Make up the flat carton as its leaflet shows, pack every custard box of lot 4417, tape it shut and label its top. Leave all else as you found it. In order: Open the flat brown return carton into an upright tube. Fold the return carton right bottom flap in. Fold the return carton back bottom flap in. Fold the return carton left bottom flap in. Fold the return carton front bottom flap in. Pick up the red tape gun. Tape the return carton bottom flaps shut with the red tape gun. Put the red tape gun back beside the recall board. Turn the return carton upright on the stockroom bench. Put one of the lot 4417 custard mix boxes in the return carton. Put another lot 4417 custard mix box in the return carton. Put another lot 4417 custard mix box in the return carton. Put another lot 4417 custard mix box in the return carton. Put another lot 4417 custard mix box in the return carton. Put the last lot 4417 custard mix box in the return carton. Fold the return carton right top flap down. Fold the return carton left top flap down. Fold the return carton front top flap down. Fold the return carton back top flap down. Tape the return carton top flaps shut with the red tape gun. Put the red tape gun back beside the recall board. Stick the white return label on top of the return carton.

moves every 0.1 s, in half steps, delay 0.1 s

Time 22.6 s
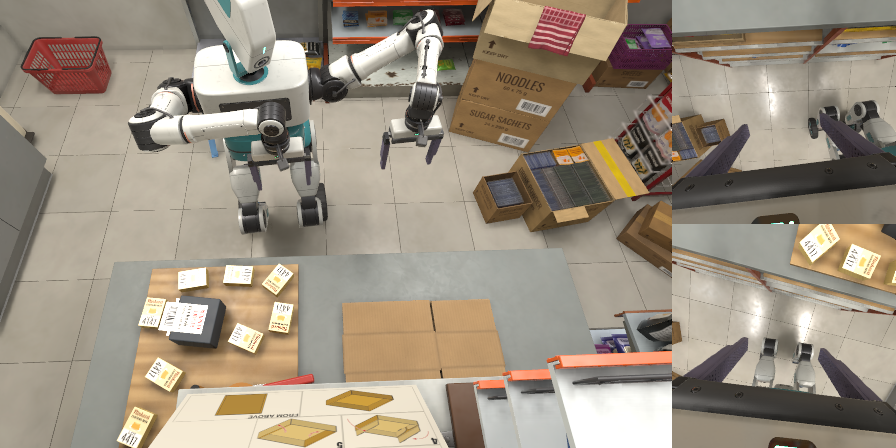C563 R463739407500600500401500486128e389685409 L553740427500600500401500486128e563683501

hold
R500496500 L500496500
R500486500e500486500 L500486500e500486500
R500472500e500472500 L500472500e500472500
R500462500e500462500 L500462500e500462500
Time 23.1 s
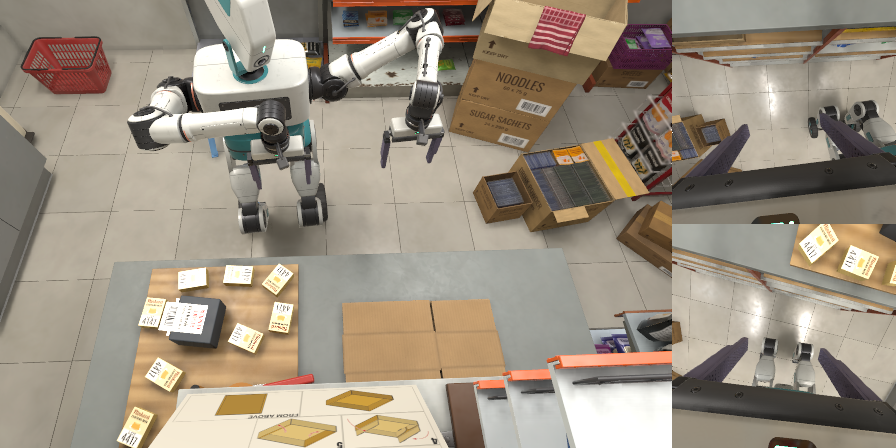C563 R463736407500600500401500486128e389682409 L553737427500600500401500486128e563679501

R500452500e501456503 L500452500e498456499
R500452500e501456503 L500452500e498456499
R500458500e500460500 L500458500e500460500
R500462500e500462500 L500462500e500460500
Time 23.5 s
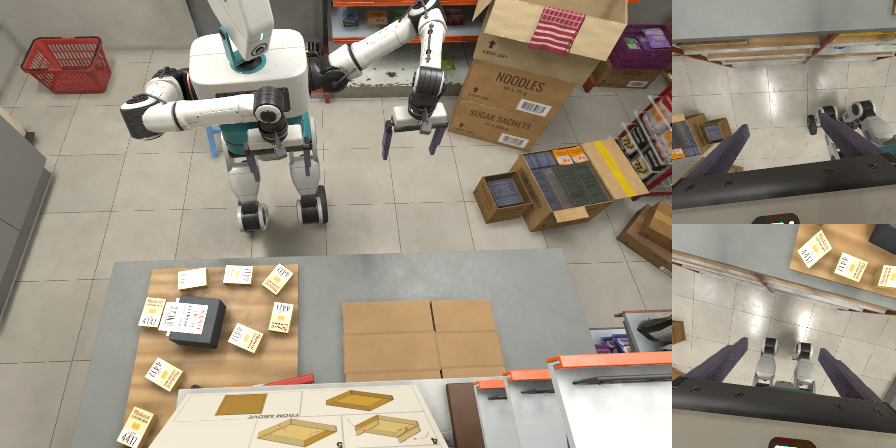C563 R463725407500600500401500486128e389672409 L553726427500600500401500486128e562670501

R500462500e500462500 L500460500e500460500
R500460500e500460500 L500460500e500460500
R500460500e500460500 L500460500e500460500
R500462500e500460500 L500462500e500462500
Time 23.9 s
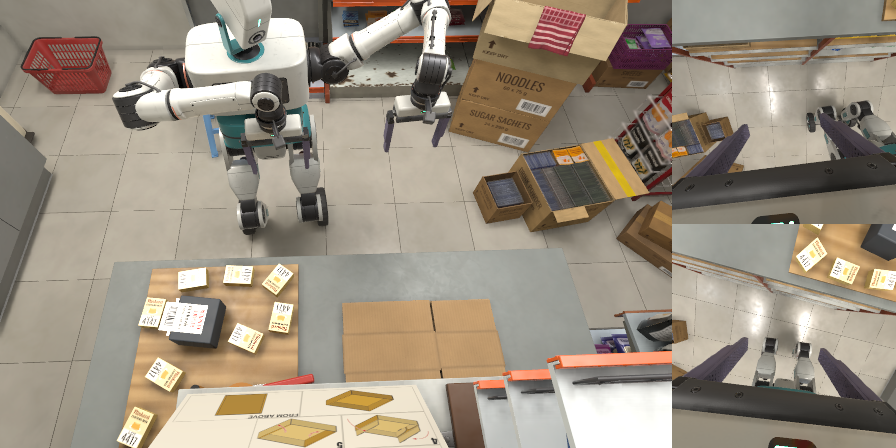C563 R463716407500600500401500486128e389663409 L553717427500600500401500486128e562661501

R500460500e500460500 L500460500e500462500
R500460500e500460500 L500462500e500460500
R500462500e500462500 L500462500e500460500
R500464500e500462500 L500462500e500462500
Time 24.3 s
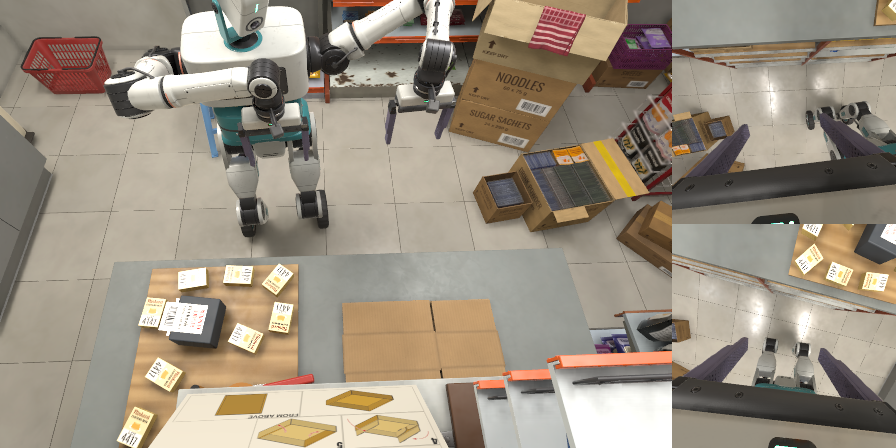C563 R463708407500600500401500486128e389655409 L553709427500600500401500486128e562652501

R500468500e499464497 L500468500e502464501
R500480500e497472497 L500480500e504472500
hold
R500500500
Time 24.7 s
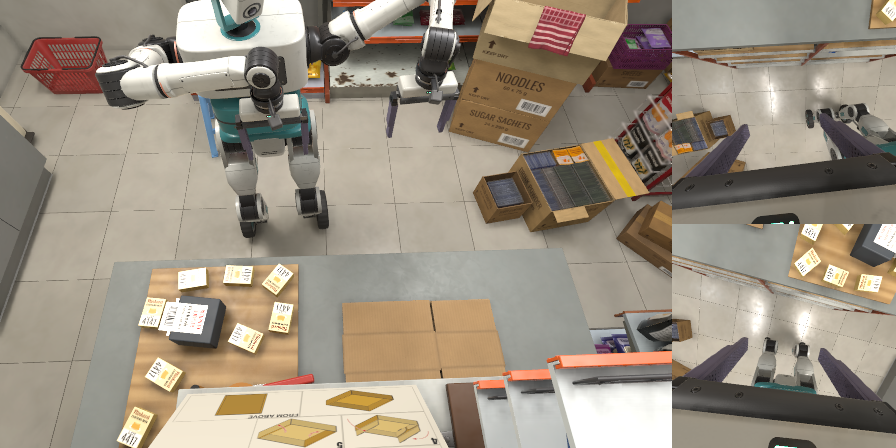C563 R463704407500600500401500486128e389649409 L553705427500600500401500486128e563647501

hold
hold
hold
R516498518508512491500
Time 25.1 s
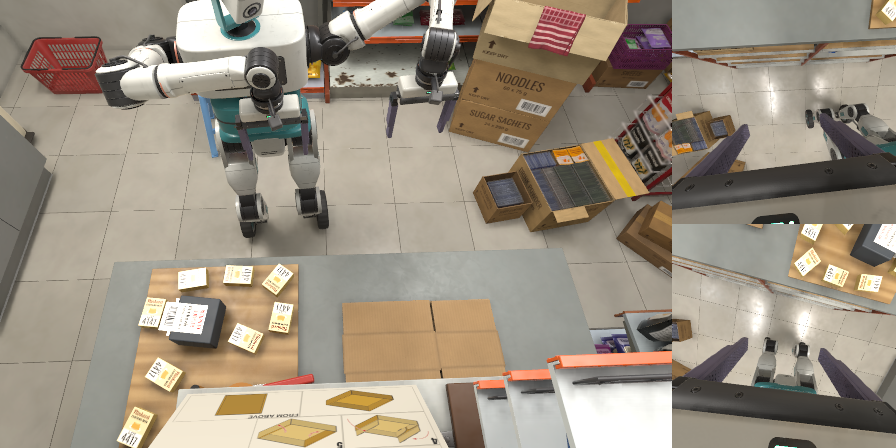C563 R463704407500600500401500486128e389649409 L553705427500600500401500486128e563647501

R533498534516524483500
R539496541522528479500
R542492544525532478500
R545486548529536478500
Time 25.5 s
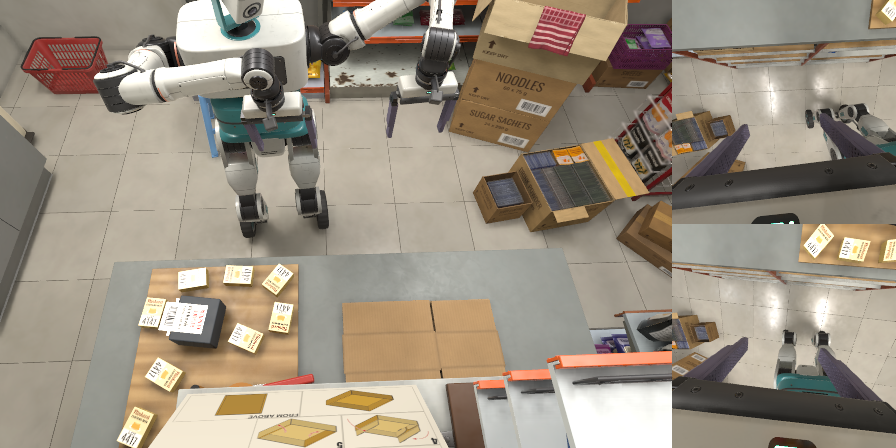C563 R473702417519597515402517512128e387652407 L553705427500600500401500486128e563647501

R547482549533538479500
R547472547536540478500
R548466545539542480500
R550458541543544482500
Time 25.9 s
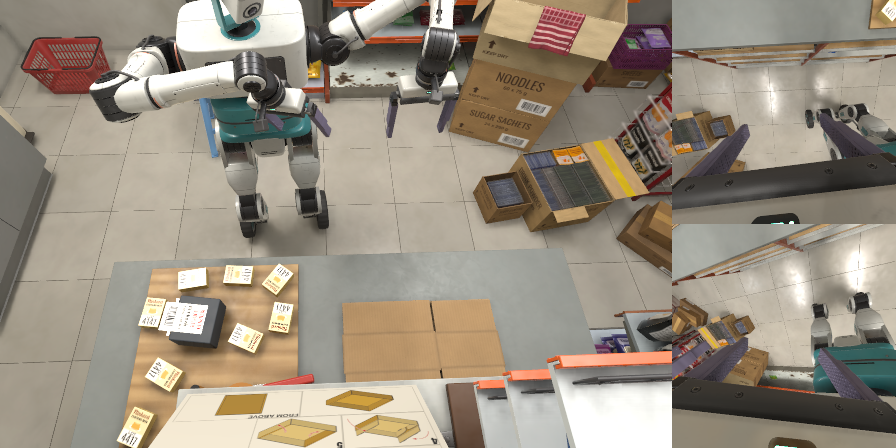C563 R482697425538588530413523543128e383656405 L553705427500600500401500486128e563647501

R551452537547546483500e481510494
R550446530552548486500e478508495
R547438523557550485500
R545432513560552487500
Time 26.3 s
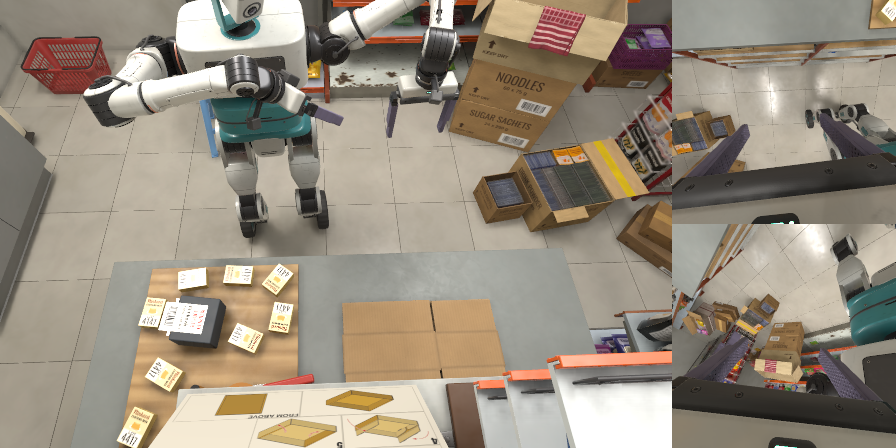C563 R494683433564564542442505581128e379658404 L553705427500600500401500486128e563647501

R543428501562552488500
R542426490566552489500
R536426477569552491500
R531426463574552491500
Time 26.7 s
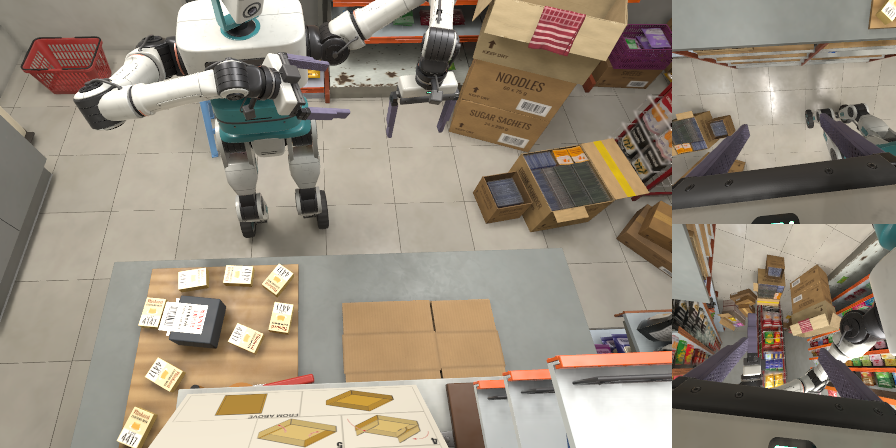C563 R502669430582541539473468591128e373658403 L553705427500600500401500486128e563647501

R523428451576552490500
R517434435578550490500
R509440423580550491500
R501452413583550490500
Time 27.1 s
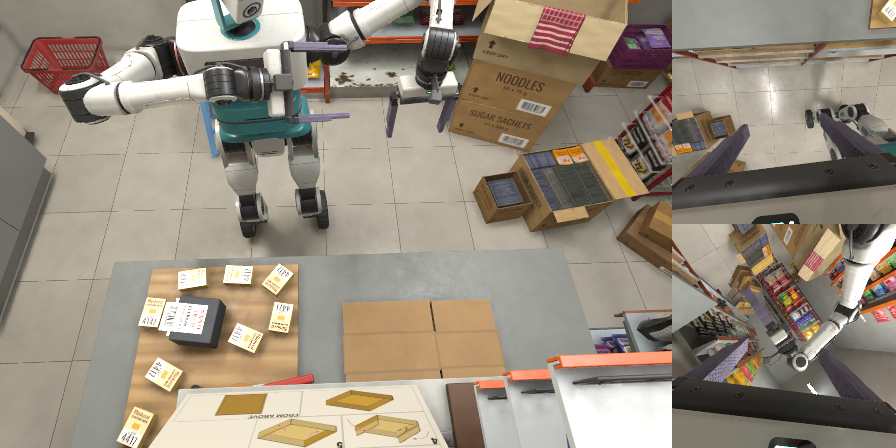C563 R506654417597516520500421562128e366654406 L553705427500600500401500486128e563647501

R491460405584552488500
R479474397582550487500
R469486391582550487500
R459502388583552486500
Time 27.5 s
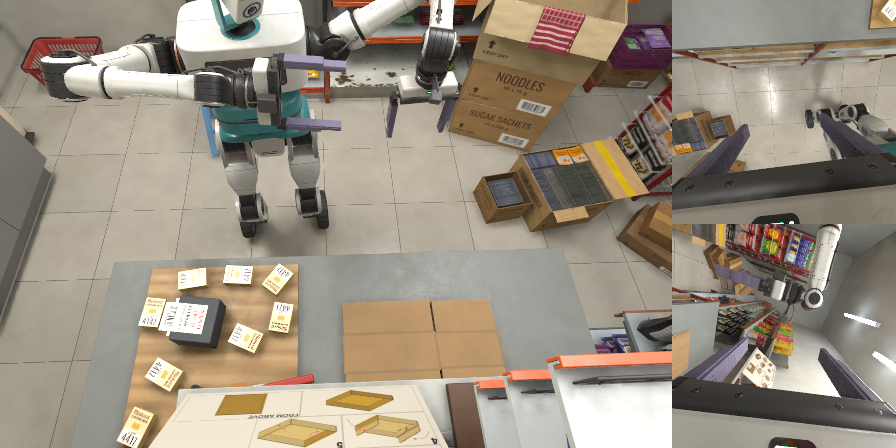C563 R501648394599503487503400501128e360644413 L553705427500600500401500486128e563647501

R449516391580552482500
R437530394578552481500
R427542396578554481500
R418554408573554482500
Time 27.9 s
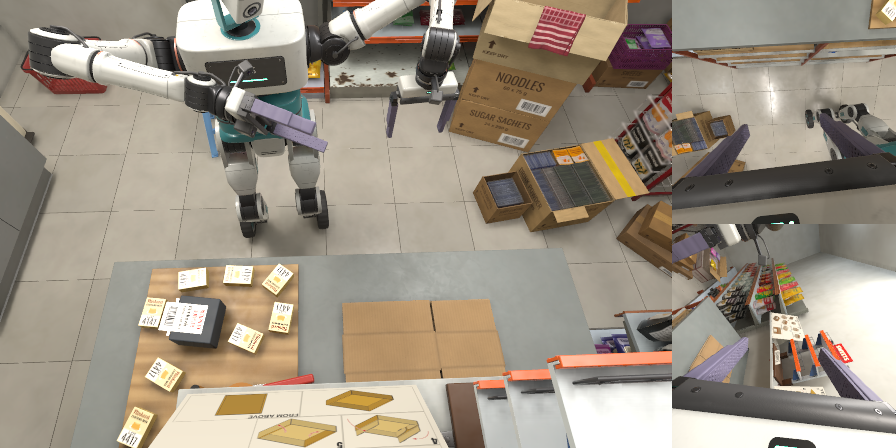C563 R487654371587507452477418447128e357637421 L553705427500600500401500486128e563647501

R411566420569556482500
R403574432567556481500
R398578443563556480500
R394582458560558482500
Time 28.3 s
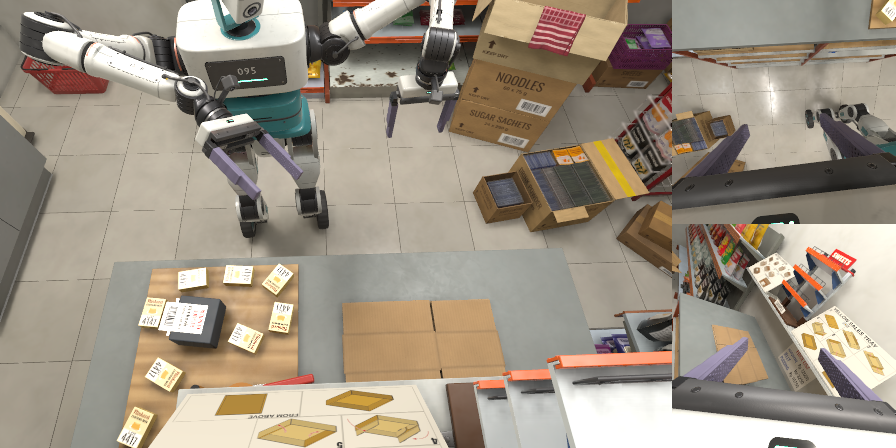C563 R466670355564526427440458432128e353634424 L553705427500600500401500486128e563647501

R390586472557558485500e489492515
R388584486550558485500e489492515
R390582498545558487500e489498510
R391578510542558490500e488500508
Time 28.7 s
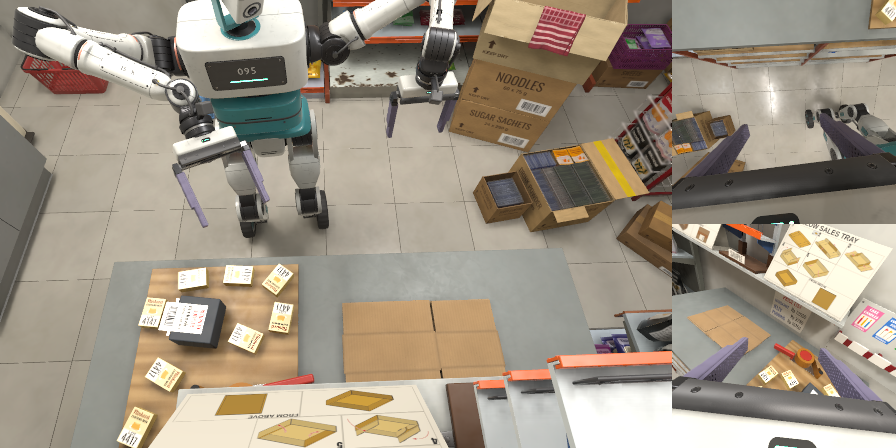C563 R441689352534550421411491456128e349634427 L553705427500600500401500486128e563647501

R391574520539556491500e488500508
R395566531535554494500e490498509
R401560538532552496500e491502505
R406554542529550499500e483516493
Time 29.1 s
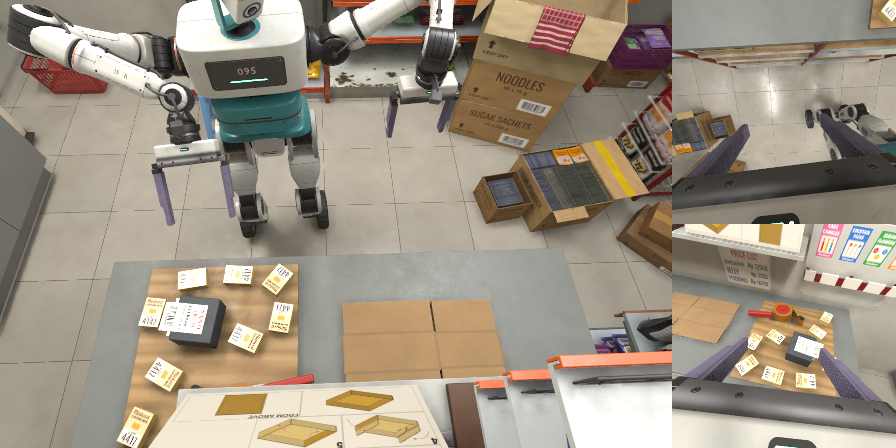C563 R418704359506570428400504496128e346634429 L553705427500600500401500486128e563647501

R411546544523548501500e483516493
R418538547521544502500
R430530546518538503500
R458516527510524502500
